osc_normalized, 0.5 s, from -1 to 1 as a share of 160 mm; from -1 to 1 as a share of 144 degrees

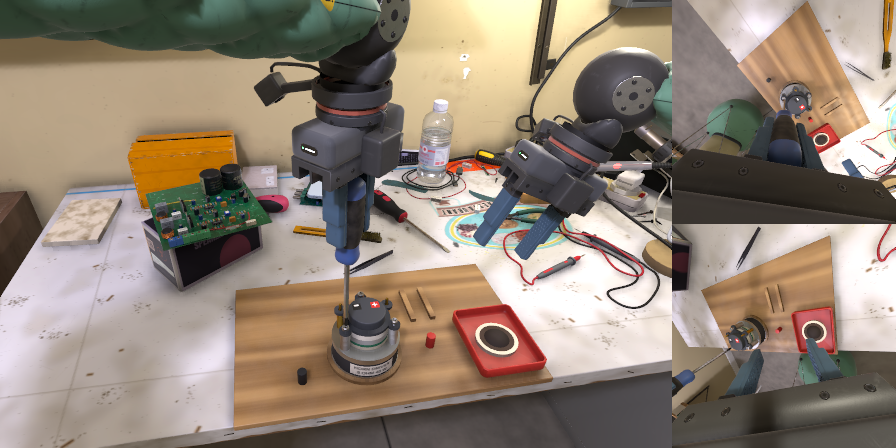R 627 -363 923, 15 40 -91, -33 -84 -42, 60. L 669 -150 996, 0 0 -100, 32 -95 0, 29. Camera 342 65 1261, 71 -43 -56, -52 -86 1

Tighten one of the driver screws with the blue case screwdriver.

[-0.002, 0.000, 0.002, 0.000, 0.000, 0.000, -0.09, 0.000, -0.005, -0.039, 0.000, 0.001, 0.287, 1.00]
